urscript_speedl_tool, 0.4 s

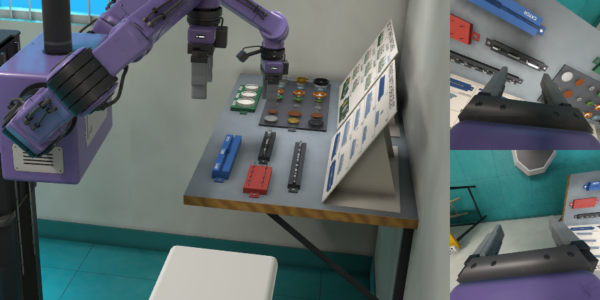R -28 476 1397, 0 100 0, 8 0 100, 94. L 151 726 2010, 0 100 0, -9 0 100, 70. Base. Camera 868, 1 40 91, 100 -3 0

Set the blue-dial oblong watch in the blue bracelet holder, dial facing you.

speedl(in_tool([0.000, 0.000, 0.000, 0.00, 0.00, 0.00]), a=5) # right
rq_move(0) # right
speedl(in_tool([-0.028, 0.043, 0.121, 0.00, -0.01, -1.86]), a=5) # left
rq_move(201) # left
set_base([0.000, 0.000, 0.000])
